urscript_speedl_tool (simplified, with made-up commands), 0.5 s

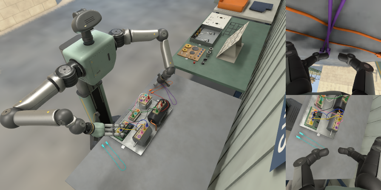R -221 922 527, 49 82 31, 87 -47 -14, 22, tips 0 -20 129, 23 103 129, 0 19 131, -23 102 129. L 98 1242 1242, -29 86 43, -74 8 -67, 22, tips 0 21 129, 23 -101 131, 0 -19 130, -23 -101 130. Base. Camera 1247, -3 75 66, 100 4 0

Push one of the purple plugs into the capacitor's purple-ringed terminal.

right: speedl(in_tool([0.000, 0.000, 0.000, 0.00, 0.00, 0.00]), a=5)
right: rq_move(211)
right: set_thumb([0.000, 0.000, 0.000])
right: set_index([0.000, 0.000, 0.000])
right: set_middle([0.000, 0.000, 0.000])
right: set_ring([0.000, 0.000, 0.000])
left: speedl(in_tool([0.004, 0.024, -0.013, -0.14, -0.03, -0.27]), a=5)
left: rq_move(213)
left: set_thumb([0.000, 0.000, 0.000])
left: set_index([0.000, 0.000, 0.000])
left: set_middle([0.000, 0.000, 0.000])
left: set_ring([0.000, 0.000, 0.000])
set_base([0.000, 0.000, 0.000])
